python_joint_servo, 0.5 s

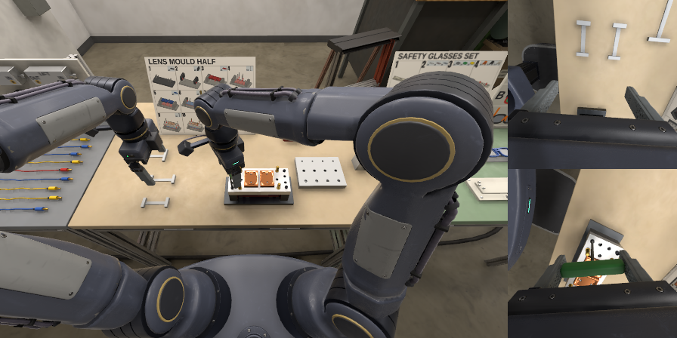R joints -50 35 -5 91 -12 69 111, 368 70 178, 0 0 -100, 86 51 0, 83. L joints 2 6 2 105 -22 70 -82, 387 278 188, 0 0 -100, 100 0 0, 106. Torso joints 513. Base. Head 0 55. Camera 44 1 656, 57 0 -82, 0 -100 0
right.servo_j([-0.869, 0.608, -0.083, 1.597, -0.211, 1.199, 1.937])
right.gripper.move(0.083)
left.servo_j([0.035, 0.108, 0.035, 1.840, -0.377, 1.222, -1.432])
left.gripper.move(0.106)
torso.move(0.513)
base.move(0.000, 0.000, 0.000)
head.move(0.000, 0.961)

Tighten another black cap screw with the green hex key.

right.servo_j([-0.962, 0.620, -0.221, 1.600, -0.132, 1.183, 2.449])
right.gripper.move(0.070)
left.servo_j([0.035, 0.109, 0.035, 1.838, -0.377, 1.222, -1.433])
